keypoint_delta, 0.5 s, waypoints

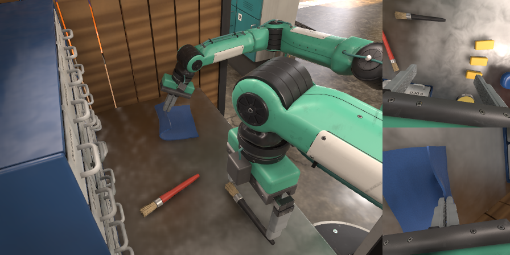R -106 603 826, -44 90 -7, -88 -44 -14, 3. L 89 390 271, 0 100 0, 38 0 -93, 110. Camera 673, -2 65 76, 100 3 0

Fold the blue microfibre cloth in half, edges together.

R577510513483493495492495496 L500500499499501500499501500
